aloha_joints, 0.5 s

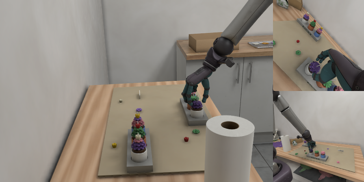R joints -16 19 -21 127 93 19 -107, 475 33 97, 0 0 -100, 95 30 0, 44, tips 15 17 124, 24 76 125, 6 76 125, -10 41 66, -21 40 58. Torso joints 718. Base. Camera 623 1150 575, 8 -93 -36, -100 -6 -5
[-0.275, 0.339, -0.366, 2.210, 1.624, 0.323, -1.864, 0.46, 0.015, 0.017, 0.124, 0.024, 0.076, 0.125, 0.006, 0.076, 0.125, -0.010, 0.041, 0.066, -0.021, 0.040, 0.058, 0.718, 0.000, 0.000, 0.000]

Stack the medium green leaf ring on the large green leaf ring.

[-0.482, 0.153, -0.513, 2.174, 0.908, 0.321, -1.095, 0.47, 0.015, 0.016, 0.124, 0.024, 0.077, 0.125, 0.006, 0.077, 0.125, -0.010, 0.040, 0.066, -0.021, 0.040, 0.059, 0.718, 0.000, 0.000, 0.000]
